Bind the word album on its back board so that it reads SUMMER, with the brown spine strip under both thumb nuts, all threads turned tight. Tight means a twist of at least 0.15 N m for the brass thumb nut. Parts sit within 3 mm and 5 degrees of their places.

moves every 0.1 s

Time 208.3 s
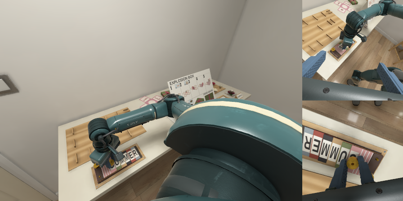C535 R455632313500600500468500405024e525576347 L434561268545561565587486453110e396583183

R463500474500462500500
R465502475500463501500
R468504477500466501500
R476504483500475500500
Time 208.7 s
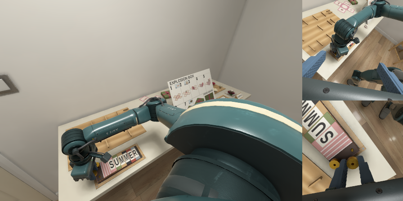C535 R441633303500600500519500402024e507576342 L434561268545561565587486453110e396583183

R485503490500485500500
R494502495500493501500
hold
R500500500
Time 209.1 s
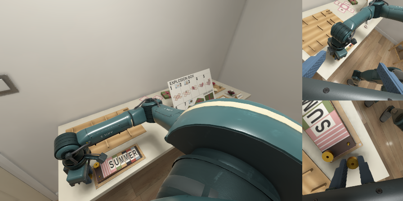C535 R438634301500600500528500404024e503576340 L434561268545561565587486453110e396583183

hold
R501500500500500499500
R506500502
R512500504
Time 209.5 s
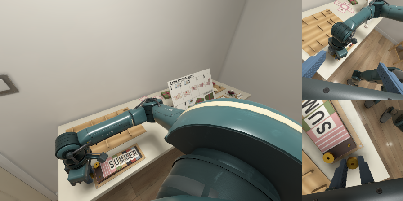C535 R439634301500600500528500404024e503576341 L434561268545561565587486453110e396583183

R518501506
R519501506
R513502505
R506504502
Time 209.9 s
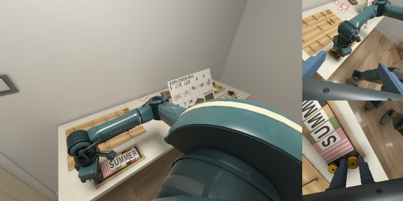C535 R446635304500600500528500404024e510576343 L434561268545561565587486453110e396583183

R502505500
R500506500
R500506500
R500506500499504500500
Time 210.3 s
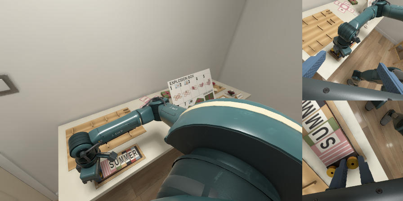C535 R447636306501600500526500403024e511575344 L433559271546561564586486451110e394581186

R500504500500523500500
R499501501500543500500e504513494
R499501501500554500500
R499501501500556500500
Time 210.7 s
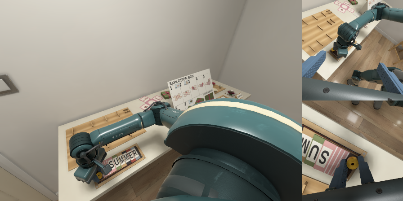C535 R447636306501600500465500406024e512580342 L433559271546561564586486451110e394581186

R499501501500557500500
R499501501500557500500
R499501502500557500500
R499501502501557500500e504516490
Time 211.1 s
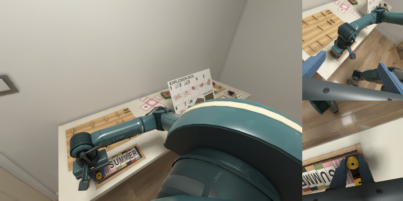C535 R447636306500600499407500462024e514585340 L433559271546561564586486451110e394581186

R499501502501557499500
R499501502500557500500
R499501502500557500500
R500501502501557500500e502509493
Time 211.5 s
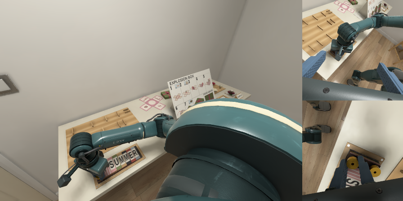C535 R447636306501600499406501533024e515591335 L433559271546561564586486451110e394581186

R500501502501556500500e501505496
R500501502500556499500e500502498
R500501502500557499500e500500500
R500501502501557500500e500499501
